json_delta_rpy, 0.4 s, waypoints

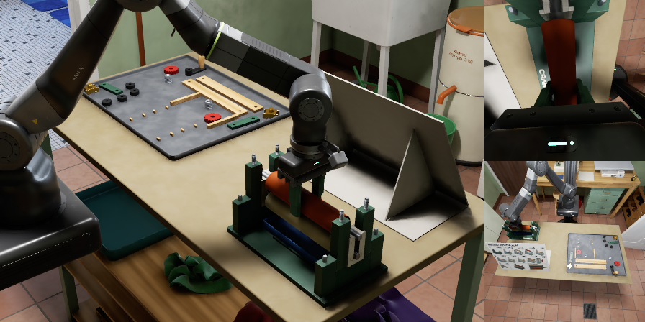R 470 -435 113, -1 0 -100, -100 -3 1, 44. Base. Camera -288 -1275 890, 50 70 -51, 81 -59 -1

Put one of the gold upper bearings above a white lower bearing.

{"arm": {"position": {"x": -0.4, "y": 0.2, "z": 0.1}, "rotation": {"roll": 0.1, "pitch": 0.0, "yaw": 0.1}, "grip": 0.53}, "base": {"forward": 0.0, "left": 0.1, "turn_left": 0.0}}
